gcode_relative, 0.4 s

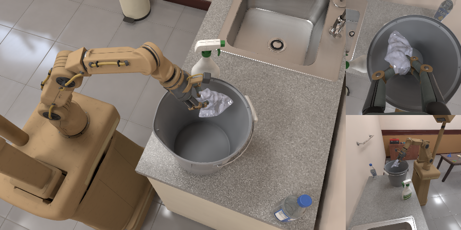R 189 -432 1227, 17 -52 -84, -96 -27 -3, 0, tips 0 -6 121, 10 5 124, -10 7 123. Camera -181 -551 1961, 37 22 -90, 37 -93 -7

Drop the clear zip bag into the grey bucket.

G91 G1 X-29.2 Y-2.6 Z-64.9 A6.2 B2.6 C0.3 S0.0
